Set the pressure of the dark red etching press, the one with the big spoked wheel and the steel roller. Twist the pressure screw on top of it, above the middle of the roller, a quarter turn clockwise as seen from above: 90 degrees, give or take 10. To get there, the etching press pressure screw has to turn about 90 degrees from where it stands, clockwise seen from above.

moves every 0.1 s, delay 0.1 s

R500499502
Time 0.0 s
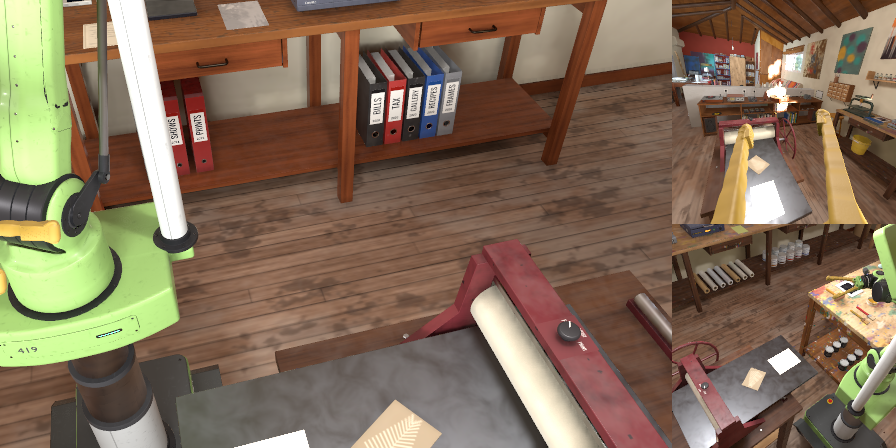C542 R425620368599507488491470405096e388564507

R505502501499499501500
R515507500497498503500
R526511497495498506500
R534515497493497508500
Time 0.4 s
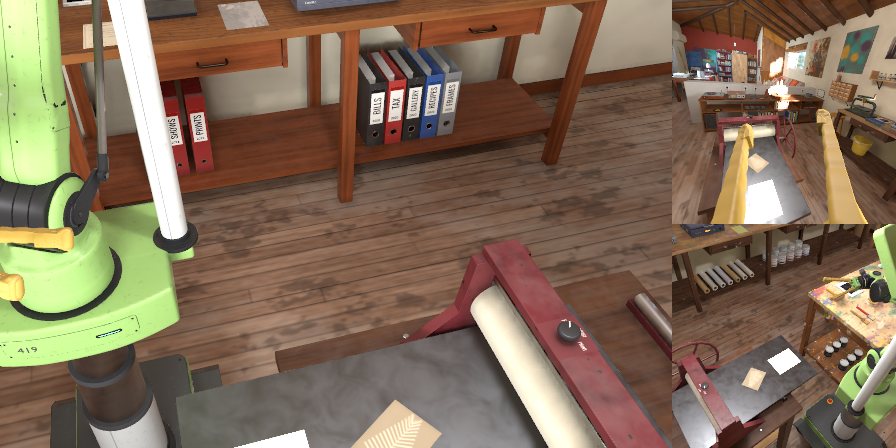C542 R430622368599510490494467406096e385563507

R540518496492497509500
R544521495492497510500
R546521496491496510500
R546521495491496510500
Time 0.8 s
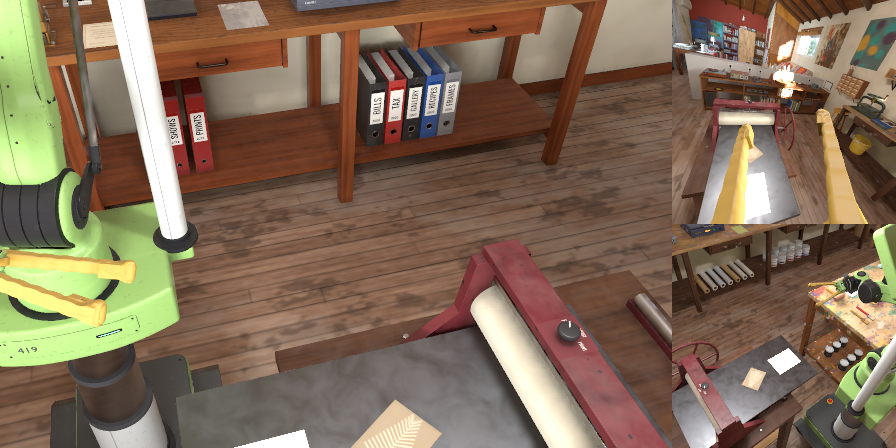C542 R448631365597523494505456411096e375562503

R546521495491496510500
R547521495490496510500
R547521495490497510500
R547521494490497510500
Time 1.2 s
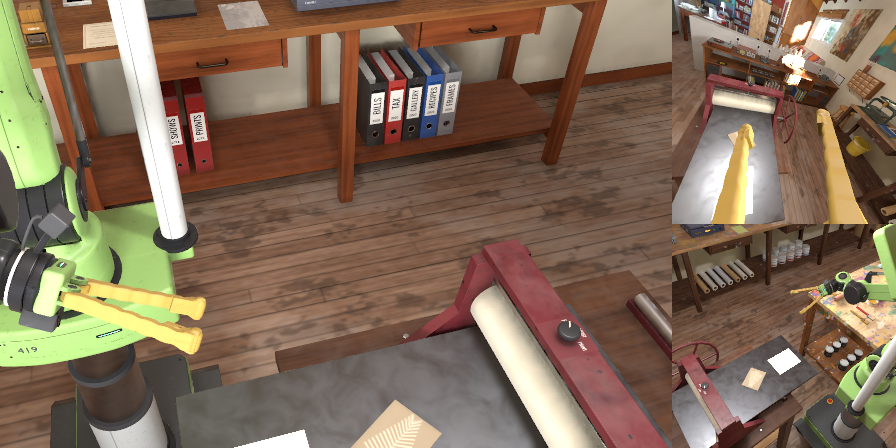C542 R470641362593536496518445418096e367558491

R546521494490496510500
R546521494490496510500
R547520494489496510500
R547520495489496509500
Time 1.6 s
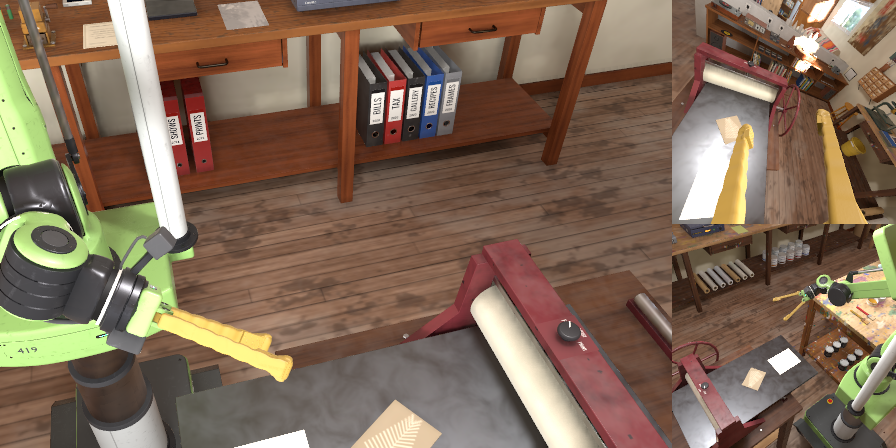C542 R491651359587549495531437429096e368555475

R548521495489496509500
R548521496489496509500
R548519498489496509500
R548519499489496509500
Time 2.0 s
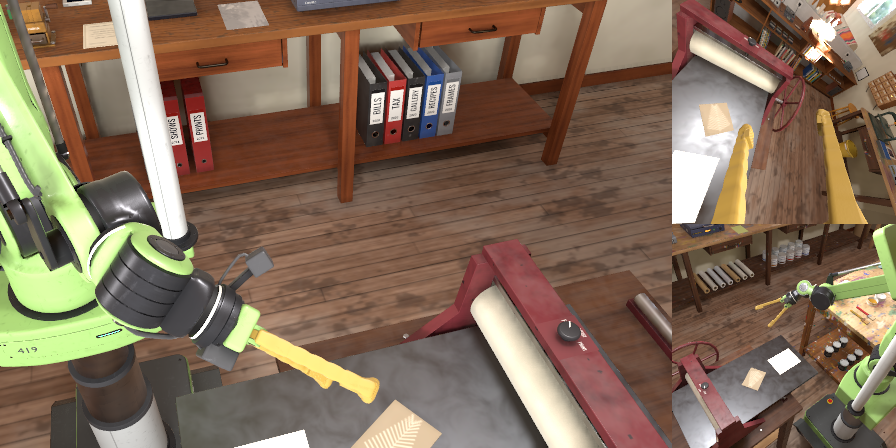C542 R512661357580559492544432442096e376554460

R549518502488496509500
R549516505487496509500
R549514509487495508500
R549511512488494508500
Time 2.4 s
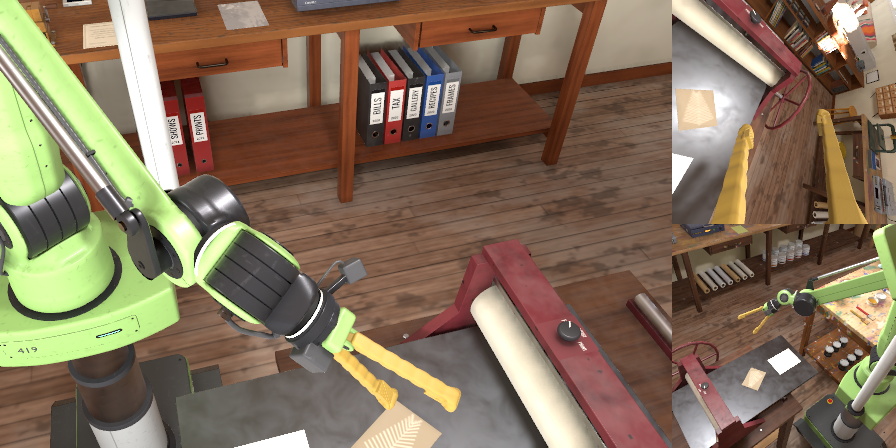C542 R534669358572567485557429458096e389555449

R548508517489493508500
R546505523489492508500
R543503529490491509500
R541500534492490509500
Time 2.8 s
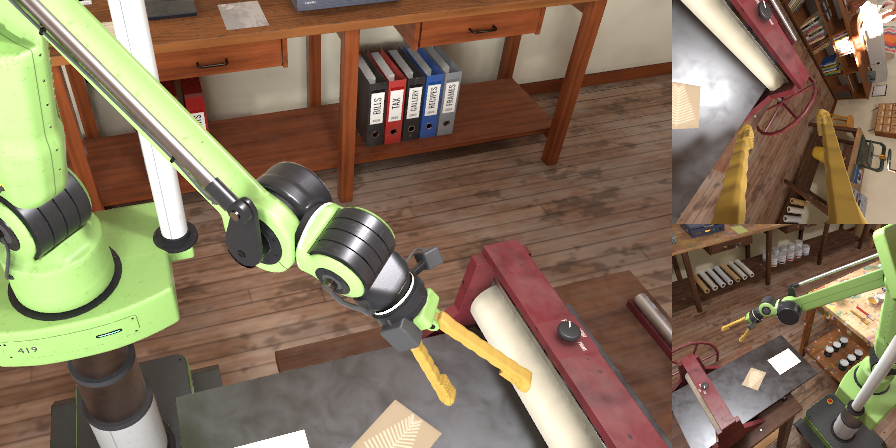C542 R555673366565573481570432478096e402558444

R538499537494489510500
R534500539495488512500
R532503539497488513500
R529505538499488513500
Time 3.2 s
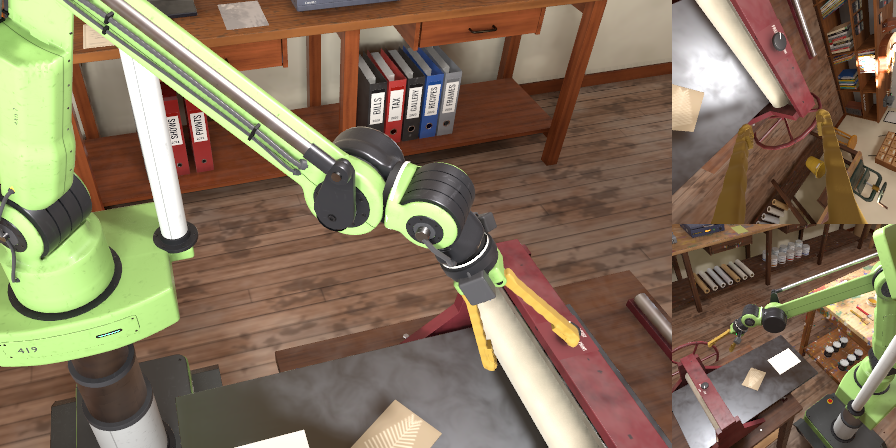C542 R571673382554582484583445497096e414561444

R527508535500488514500
R525511532501489514500
R523514529501490515500
R520515527501490515500
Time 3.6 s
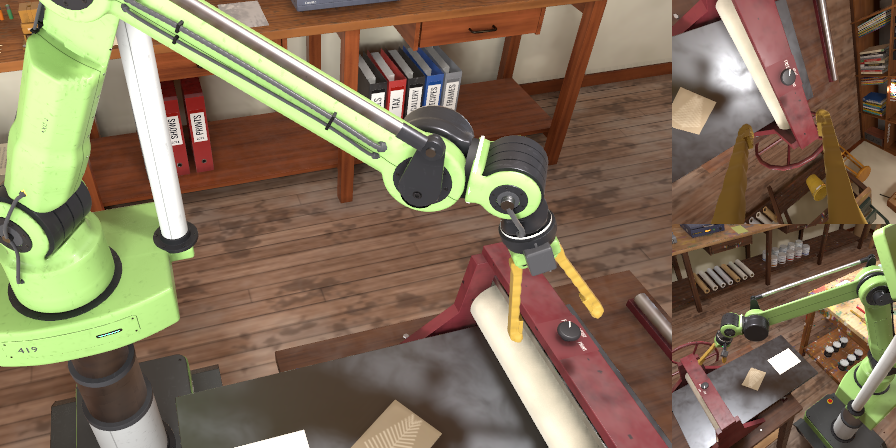C542 R583678396537592491592464512096e429567444

R519517525502490515500
R517518523502490515500
R513517519502491515500
R510515515502492513500
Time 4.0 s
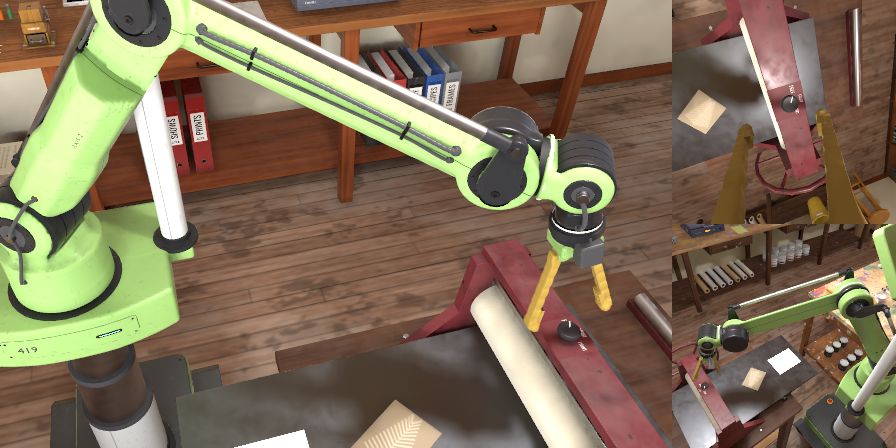C542 R591686406515599497596486526096e446577443

R507511511501493510500
R504509508501495508500
R502505505501497505500
R501501502
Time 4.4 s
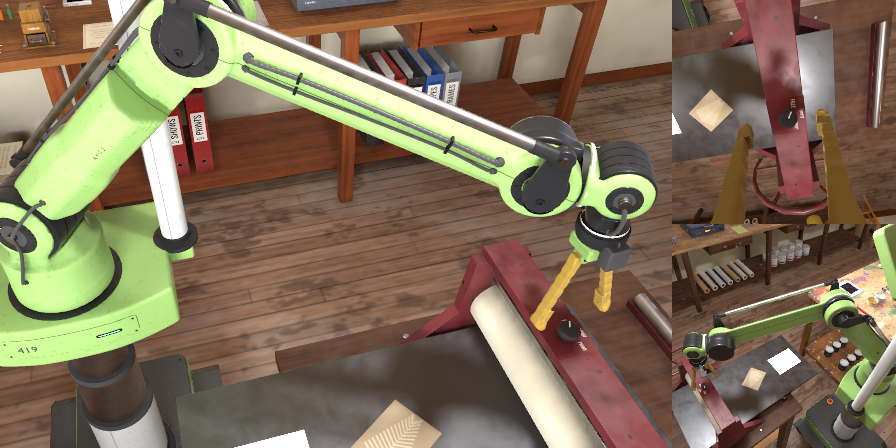C542 R594691410501600500594499534096e459587443

hold
hold
hold
hold
hold
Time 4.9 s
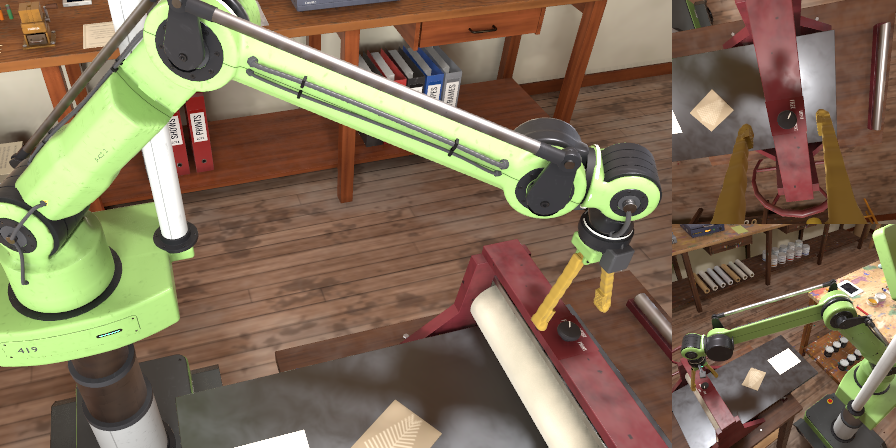C542 R594691410500600500594500535096e460588442

R500499502
hold
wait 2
R501504500500500500481
R502509499500500500463
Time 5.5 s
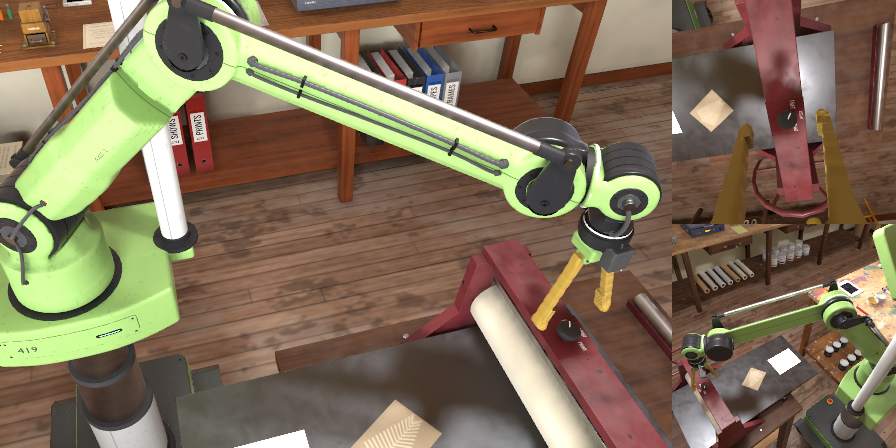C542 R594691410500600500594500535096e460588442

R503513499
R502514499499500500460
R501512500499500500467
R501509501500500500472
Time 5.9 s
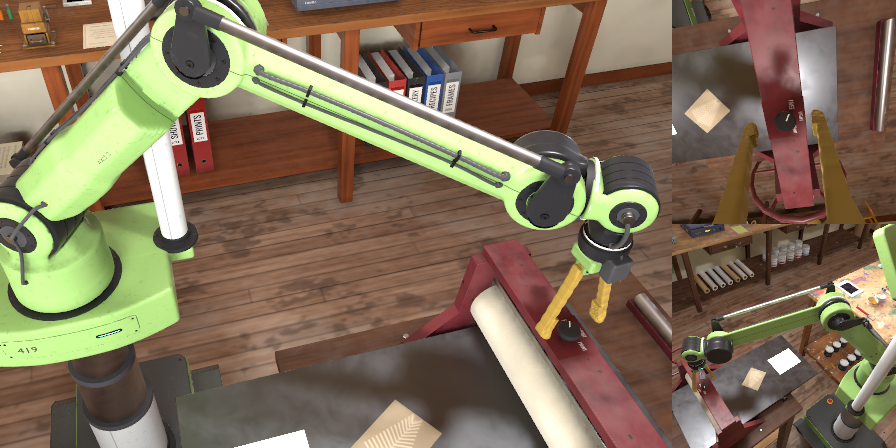C542 R595697409500600500594500535077e462590442

R500505501
R500503501
hold
hold
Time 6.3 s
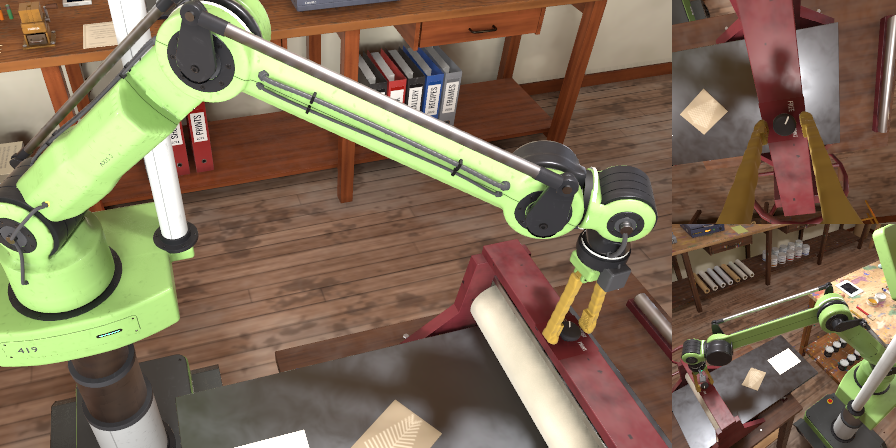C542 R596700409500600500594500535049e463591441

R499500501500500500460
R499500501500500500460
R500499501500500500460
R500499502500500500463
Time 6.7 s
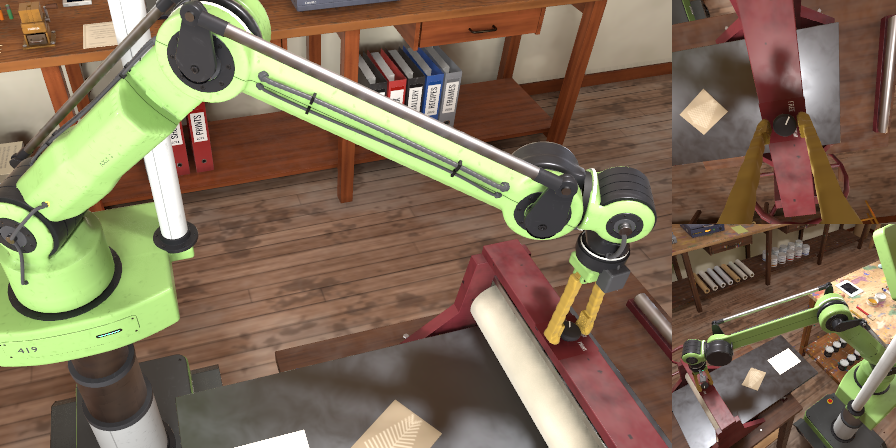C542 R596700409500600500594500535037e463591441

hold
hold
hold
hold
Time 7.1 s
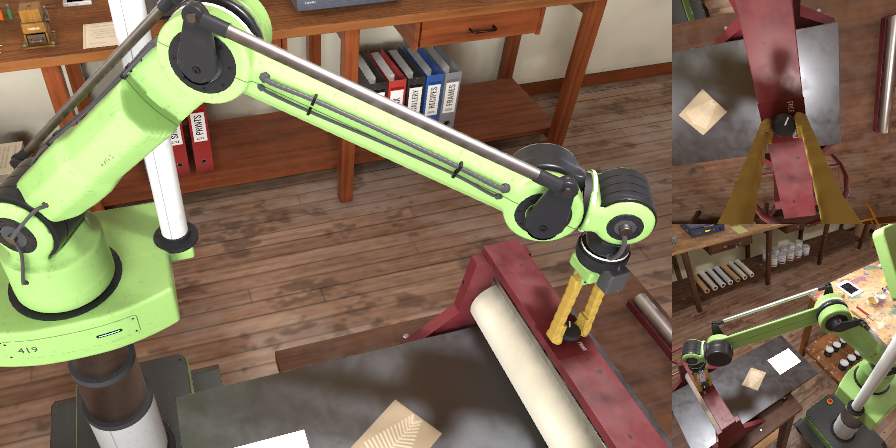C542 R596701409500600500594500535033e463591441

R499497501500509500500
R499497501500521500500
R499497501500532500500
R499497501500541500500
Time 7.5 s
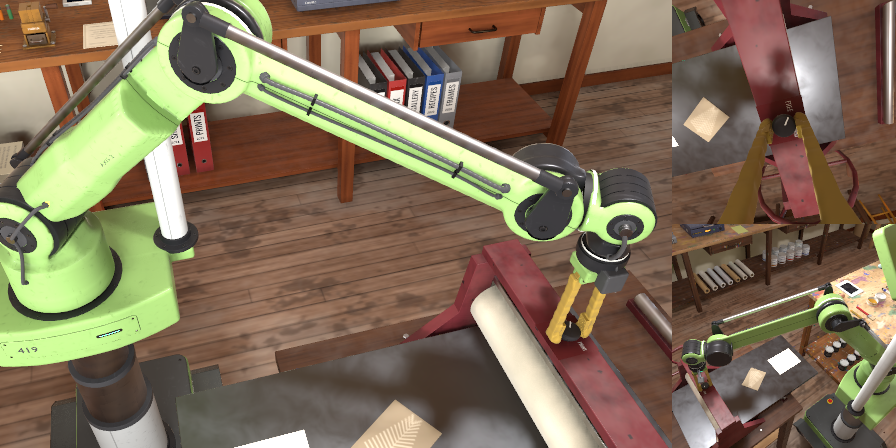C542 R596701409500600500598500520032e463591441

R499497501500545500500
R499497501500547500500
R499497501500546500500
R498497501500545501500
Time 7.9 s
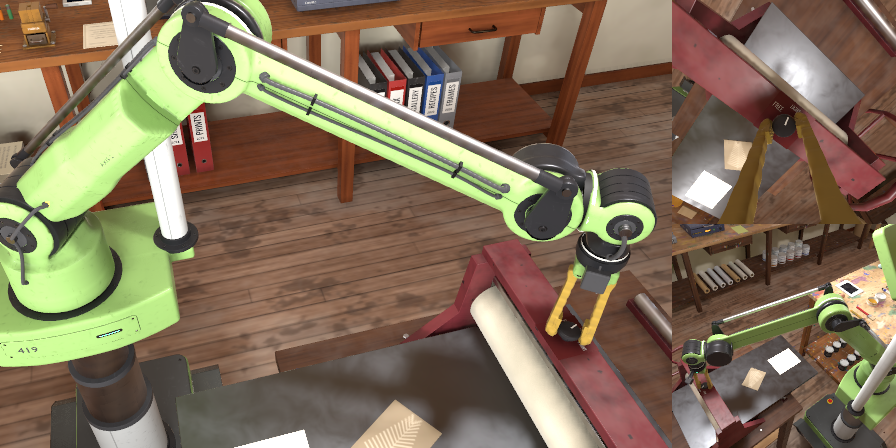C542 R596701409500600500590500455032e463591441

R498497501500540501500
R498497501500533500500
R498497501500525500500
R498497502500517501500
